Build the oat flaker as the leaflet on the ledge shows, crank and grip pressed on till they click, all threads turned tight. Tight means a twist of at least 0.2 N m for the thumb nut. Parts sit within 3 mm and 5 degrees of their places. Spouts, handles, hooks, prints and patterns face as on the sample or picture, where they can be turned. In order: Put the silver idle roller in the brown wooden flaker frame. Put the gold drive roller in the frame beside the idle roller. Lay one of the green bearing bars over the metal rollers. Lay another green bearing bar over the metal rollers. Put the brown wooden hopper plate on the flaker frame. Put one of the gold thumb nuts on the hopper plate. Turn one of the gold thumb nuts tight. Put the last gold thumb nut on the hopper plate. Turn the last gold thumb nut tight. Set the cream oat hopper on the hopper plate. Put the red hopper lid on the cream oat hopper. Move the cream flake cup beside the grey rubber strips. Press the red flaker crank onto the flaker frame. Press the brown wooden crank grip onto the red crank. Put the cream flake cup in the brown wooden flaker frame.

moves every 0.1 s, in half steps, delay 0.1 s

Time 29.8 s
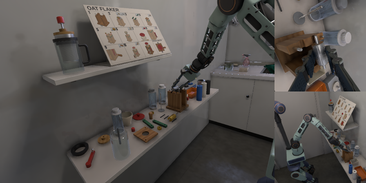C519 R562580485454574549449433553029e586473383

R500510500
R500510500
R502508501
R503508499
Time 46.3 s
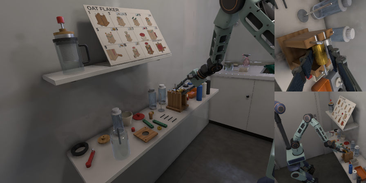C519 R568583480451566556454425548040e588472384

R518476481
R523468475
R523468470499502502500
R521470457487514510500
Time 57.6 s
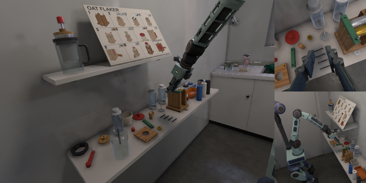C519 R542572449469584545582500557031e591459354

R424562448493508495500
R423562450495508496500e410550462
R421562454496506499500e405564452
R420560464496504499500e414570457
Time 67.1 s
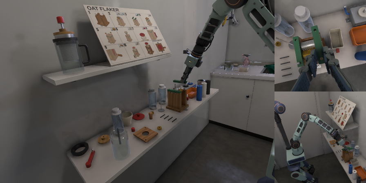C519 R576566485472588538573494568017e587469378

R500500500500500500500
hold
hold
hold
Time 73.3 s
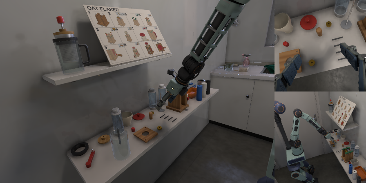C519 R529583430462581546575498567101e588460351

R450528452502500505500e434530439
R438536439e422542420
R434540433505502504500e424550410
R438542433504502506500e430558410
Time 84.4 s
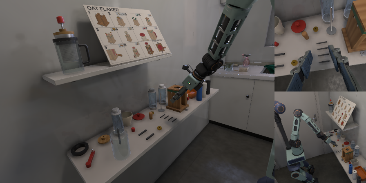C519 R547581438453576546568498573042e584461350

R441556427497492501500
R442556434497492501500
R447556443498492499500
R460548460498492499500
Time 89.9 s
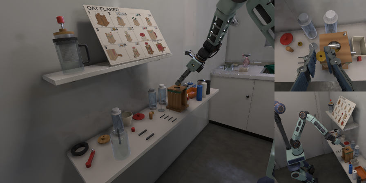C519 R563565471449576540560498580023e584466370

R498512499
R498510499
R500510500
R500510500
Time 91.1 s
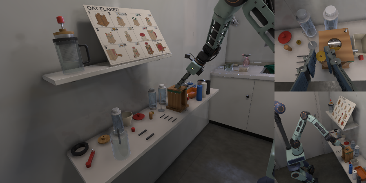C519 R563570471449577539560499580023e583468372

hold
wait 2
R498504499
R498510499
R498512499
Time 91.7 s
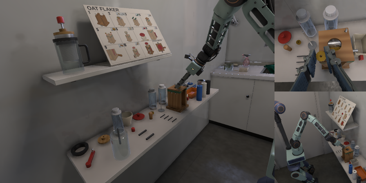C519 R563570471450577540560498580023e583468372

R498512499
R498512499
R498500499
hold
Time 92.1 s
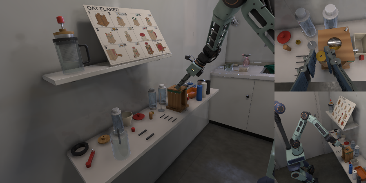C519 R563572471449576540560499580023e582469373

hold
hold
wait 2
R498500499500500500513
hold
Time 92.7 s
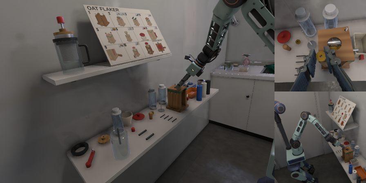C519 R563572471449577540560499580023e582469373

hold
hold
R502500501499498497500
R499500502495494491500
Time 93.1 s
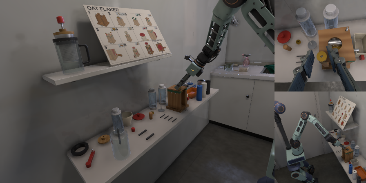C519 R563572471449577539560499580036e582469373

R499500502489492485500
R499500502485490479500
R502502501482486474500
R501502503481486471500
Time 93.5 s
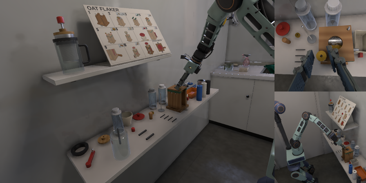C519 R563572471458586529554499584036e579471374

R501502503481486471500
R500502500481486471500
R499504502481486473500
R497504501482486474500
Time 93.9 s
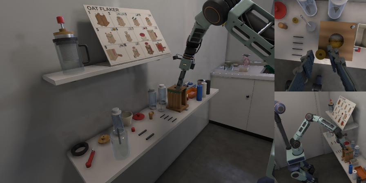C519 R563572471476596511545500589036e572479379

R499504502485488477500
R500502500490490483500
R500502500493494491500
R500500500497498497500
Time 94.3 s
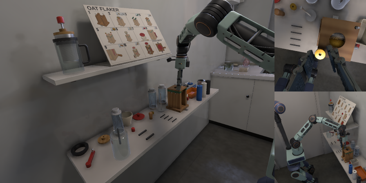C519 R563573472491600500537503593036e567487385

R500500500
hold
hold
R500500500504456501497e504496501
R500500500507412503500
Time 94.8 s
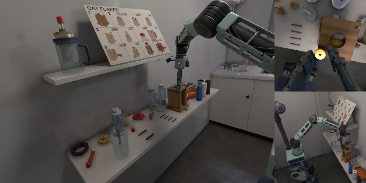C519 R563573472492600499537504593036e567488386

R500498500509396504500
R500498500509396504500
R498500499507396503500
R498500499507396503500e522490509
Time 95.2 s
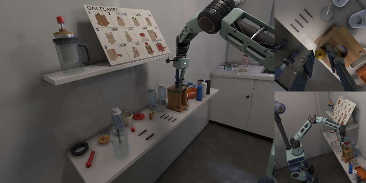C519 R563572472491600499466498594033e571485386

R500500500507396505500
R500500500509398506500
R501498503509396504500
R500500500509396504500e518492509
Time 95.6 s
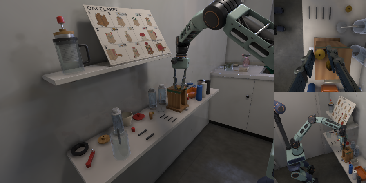C519 R563573472490600498410492542033e577482388

R498500499507398503500
R501500498507396503500
R500498500509396506500
R500498500509396506500
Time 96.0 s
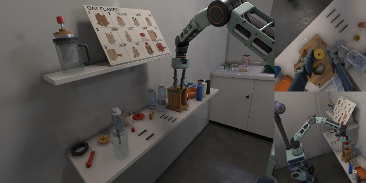C519 R563573472491600497407491465033e581480390

R500500500509396504500
R498500499509396504500e515496506
R500500500507398503500
R500500500507398503500
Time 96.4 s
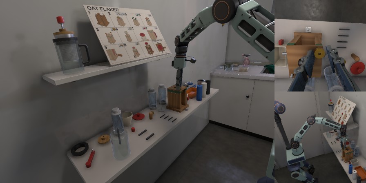C519 R563572472492600497460493408033e586478392

R500500500509396504500
R500498500509394506500
R500498500509396506500
R500500500509398504500
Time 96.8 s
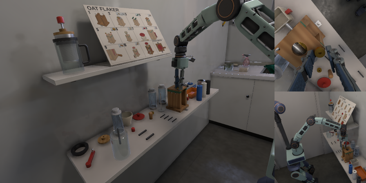C519 R563572472493600497538500407033e591477394

R501500498509398504500e514496503
R498500499507396503500
R499500502509396504500
R499500502509402506500
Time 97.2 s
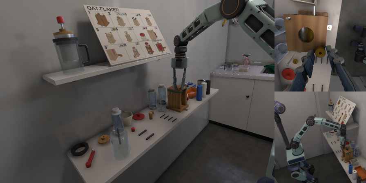C519 R563572472494600497592505461033e595477395

R500498500505440504500
R500500500502480501500
hold
R501500498500500500484
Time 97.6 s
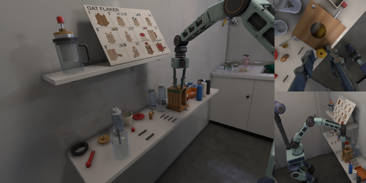C519 R563572472493600498599507507033e598476396

hold
R500500500
hold
hold
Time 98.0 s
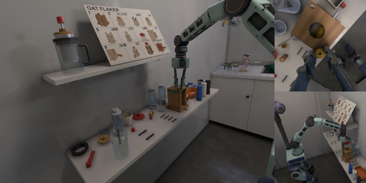C519 R563572472493600498599507508024e599476396

hold
R496500500500508500500
R496500500496546499500
R496500500493588497500
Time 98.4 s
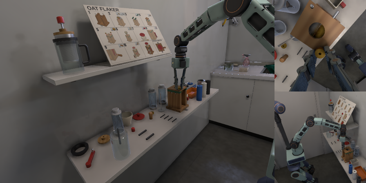C519 R563572472494600498600506505023e598476395

R496500500491606496500
R496500500491610496500e472504493
R496500500491610496500
R496500500491608496500
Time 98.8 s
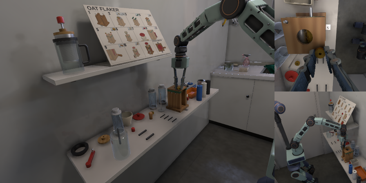C519 R563572472493600497578503437023e594477395

R496500500491608494500
R496500499491610494500
R496500499491610496500e473508492
R496500499488612497500
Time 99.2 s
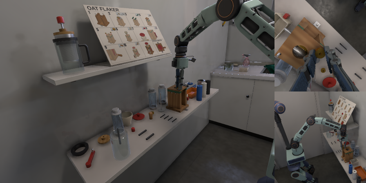C519 R563572472493600497507498400023e590477393

R496498499489610496500
R496498499489608496500
R496498499490610498500
R496498499490610498500
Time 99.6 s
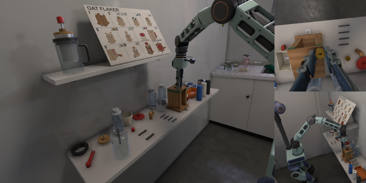C519 R563572472492600497431492428023e584479391

R496498500490608498500e472514493
R496498500488610497500
R496498500491610496500
R496498500493608497500
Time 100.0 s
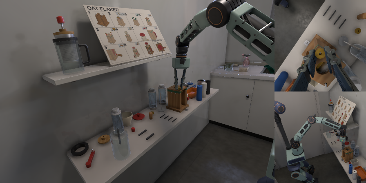C519 R563573472491600497400491503023e579481390

R496498500493608497500
R496498500491610496500e471514491
R496498500491610496500
R496498500493608497500
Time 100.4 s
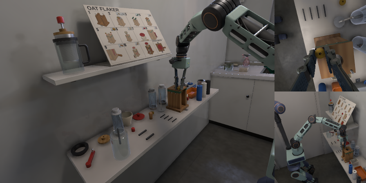C519 R563573472491600498434496575023e574484388

R496498500493610497500e473518492
R495498502491608496500
R497498503491608496500
R497498503491608496500e474524496
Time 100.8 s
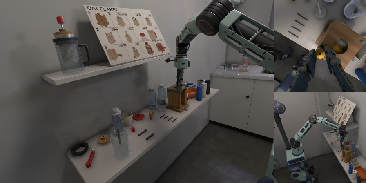C519 R563573472492600499511502599023e568487386

R497498503491610496500
R497498503491610496500
R497498503493610497500
R499498504493602497500e482526502
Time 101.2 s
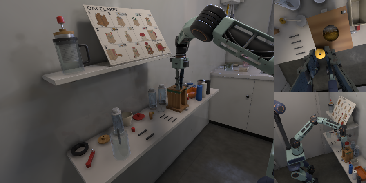C519 R563573472493600499580506559023e563492385

R499498504494564500500
R499498504497522501500
hold
hold
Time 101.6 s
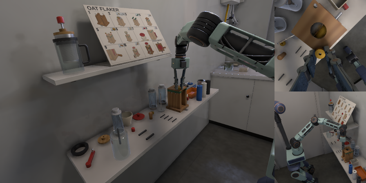C519 R563573471494600498599507514023e561496386

R499498504502500501511
hold
hold
hold
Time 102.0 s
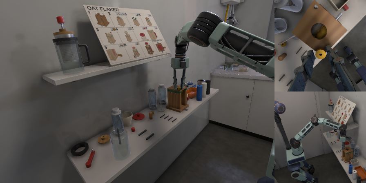C519 R563572472493600498599507514034e561496386

R500500500501476503500
R500500500505432504500
R501500498507402505500
R501498498507392505500e518482503
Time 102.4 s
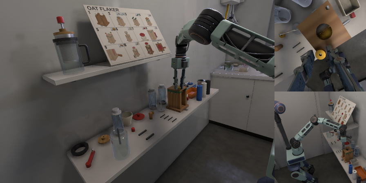C519 R563573472492600498588508546034e562494386

R500498500507390505500
R498500499509392506500
R500500500509390506500
R500500500509392506500
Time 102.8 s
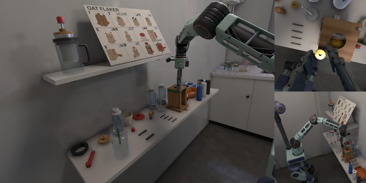C519 R563572472491600497525505597034e567489387

R499500502509392506500e519488507
R499500497507390505500
R499500497507392505500
R500500500509392506500
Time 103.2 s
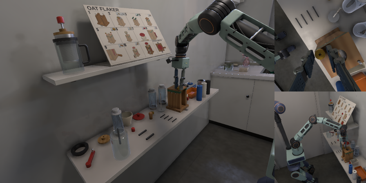C519 R563572472491600496446499584034e572486389

R502500501509392506500
R500498500507392505500
R500500500507390505500e516494508
R500500500509392506500
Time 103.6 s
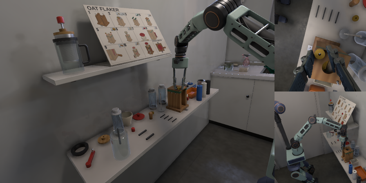C519 R563572472492600495402493518034e578483391

R500500500509392506500
R500500500507392505500
R500500500507392505500
R500500500507392505500
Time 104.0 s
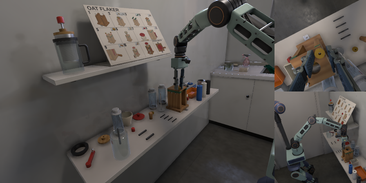C519 R563573472494600495421492439034e582481392

R501500498509392506500e516492502
R500500500509392506500
R498498499507392505500
R500498500507392505500
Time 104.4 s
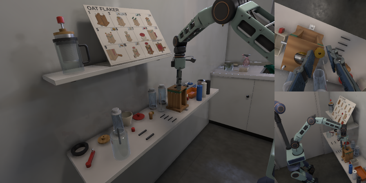C519 R563572472495600496492496400034e586479393

R500500500509392506500
R500500500508392507500
R500500500507392505500e519494505
R500500500507394505500
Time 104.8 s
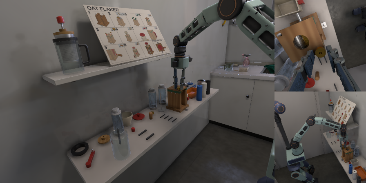C519 R563572472494600498568502426034e592477394

R498500499509392506500
R502500501509392506500
R500500500505416504500
R498500499501460503500
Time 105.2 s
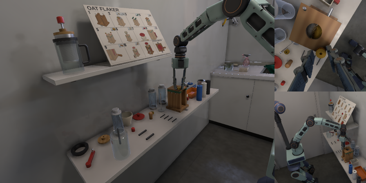C519 R563572472494600498600506497034e597476395

hold
hold
R500500500500500500483
hold
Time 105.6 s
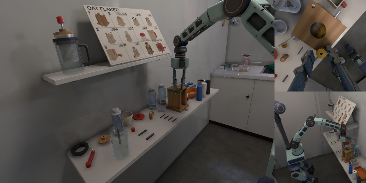C519 R563572472493600498599507507034e598476396

hold
hold
hold
R496498500
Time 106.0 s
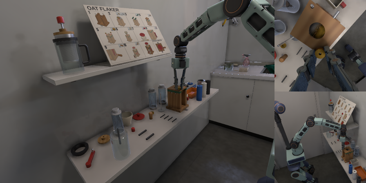C519 R563573472494600498600506508023e599476396

R496498500500526500500
R496498500496570499500
R496498500493598495500e471504491
R496498500491608494500
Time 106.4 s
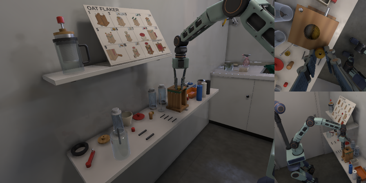C519 R563573472494600498596506474023e597476395

R496498500493610495500
R496498499493610495500
R496498499491610494500
R496498499490610494500
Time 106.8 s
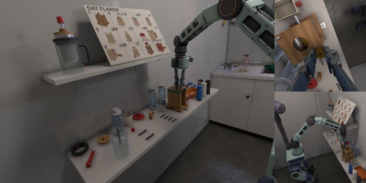C519 R563573472494600498547501412023e592477394

R496498499490610494500e467514496
R496498499491610494500
R496496499491610494500
R498498499490610494500
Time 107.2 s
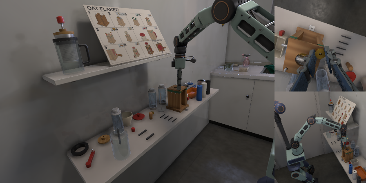C519 R563573472494600497466495406023e586479392

R498498499489610496500
R498498499491608496500
R496498499493608495500e475512492
R496498499491608494500
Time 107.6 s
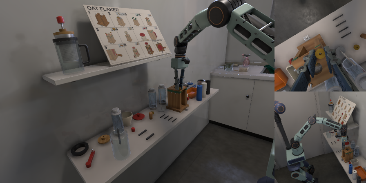C519 R563573472494600495408492462023e582481392

R496498499491608496500
R496498499493610497500
R496498499493608495500e476510490
R496498499491608494500
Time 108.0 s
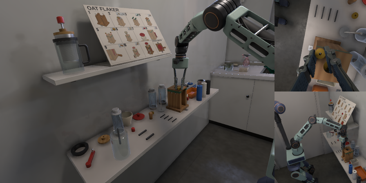C519 R563573472492600495410495543023e577483390

R496498500491606494500
R496498500493608495500
R496498500493610495500e472516489
R496498500491608494500
